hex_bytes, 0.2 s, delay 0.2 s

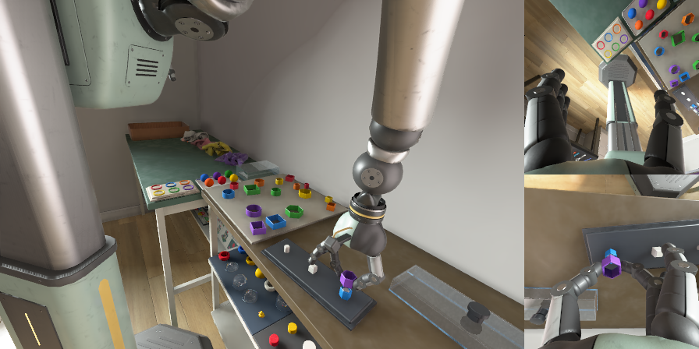R 195 365 378, -2 100 2, -63 -3 78, 22, tips 0 -21 144, 23 77 145, 0 19 146, -23 84 143. L -377 -6 885, 0 100 0, 97 0 -24, 126, tips 0 76 145, 23 -74 147, 0 -74 147, -23 -74 147. Camera 435, 2 36 93, 100 -4 0

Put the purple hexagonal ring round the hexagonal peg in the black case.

802803879800800800F07800800800800800800800800800800800800800800800800800800000800800800800800800800800800800800800
